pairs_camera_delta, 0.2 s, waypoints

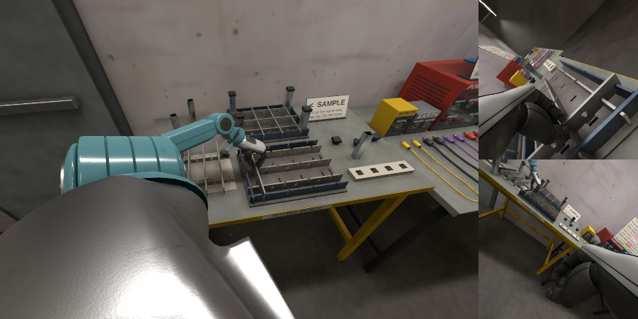R 521 386 149, 0 71 70, 3 -70 71, 13, tips 15 33 124, 21 61 125, 5 60 125. L 62 21 754, 8 70 71, -99 15 -4, 0, tips 16 -39 124, 21 -53 125, 4 -53 126. Base. Head 62 44. Camera 607, 0 -72 -70

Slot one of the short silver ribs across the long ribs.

R: position x=+0 y=+0 z=+0 grip=-1 thumb thumb_x=-1 thumb_y=+0 thumb_z=+0 index index_x=-1 index_y=-1 index_z=+0 | L: position x=+0 y=+2 z=+2 rotation rx=+0.1 ry=+0.0 rz=+0.0 thumb thumb_x=+1 thumb_y=-19 thumb_z=-8 index index_x=-1 index_y=+12 index_z=-5 middle middle_x=+0 middle_y=+8 middle_z=-4 | base forward=+0 left=+0 turn_left=+0.0
